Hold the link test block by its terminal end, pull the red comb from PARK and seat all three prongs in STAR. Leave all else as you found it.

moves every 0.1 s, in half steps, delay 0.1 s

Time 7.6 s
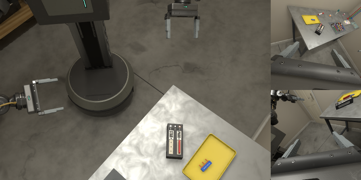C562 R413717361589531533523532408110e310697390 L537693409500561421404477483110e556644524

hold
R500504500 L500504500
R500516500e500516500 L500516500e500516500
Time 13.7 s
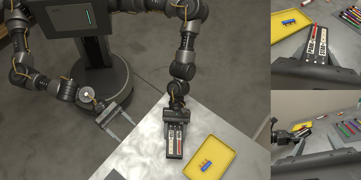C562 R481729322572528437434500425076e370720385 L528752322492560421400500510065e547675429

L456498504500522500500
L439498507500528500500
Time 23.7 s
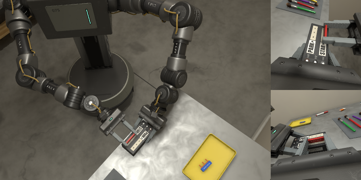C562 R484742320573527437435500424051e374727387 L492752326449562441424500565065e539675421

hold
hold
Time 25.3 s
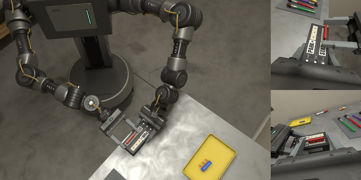C562 R485742320573528437435500424076e374726387 L492752326449562441425500566065e540675421

R489478509 L500498500500500500500
R476458518 L500496500498500501500
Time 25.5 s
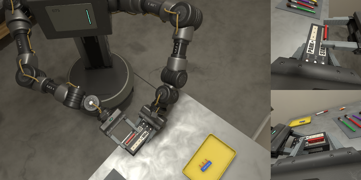C562 R484740320573528437435500424076e373725386 L493752326449562441425500566065e540675421

R462440531
R452428541 L502496499498498501500
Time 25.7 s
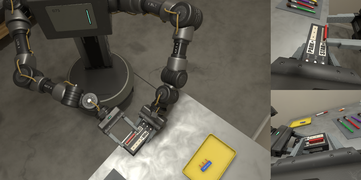C562 R480735323573528437435500424076e368723385 L493752326448562441425500566065e540675421

R448428546 L513496499498492501500
R450436545 L530496497498484501500
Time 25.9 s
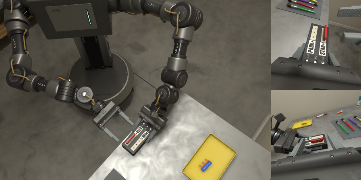C562 R476729327573528437435500424076e362721383 L493752326449562440424500565065e540675421

R456444539 L553496495500474500500
R469460530500500500500 L566496495500468500500
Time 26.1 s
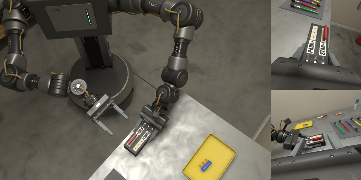C562 R470722332573528437435500424076e357719382 L498752325455562436418500557065e541675423

R483480514 L571496496498466501500
L573498495498464501500
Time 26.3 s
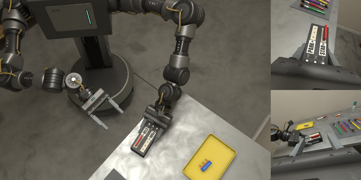C562 R468719334573528437435500424076e355718382 L506752325463562431412500547065e543674425

L573498495500464500500
L572496493500464500500
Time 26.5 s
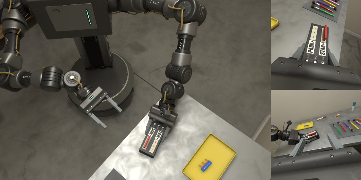C562 R468719333573528437435500424076e355718382 L511752324470562427408500538065e545674427

L570496494500464500500
L566498495498466501500
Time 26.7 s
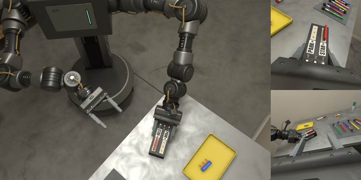C562 R468719333573528437435500424076e355718382 L521752323482562424403500523065e545673428

L553498495497472499500
L537496497499482498500
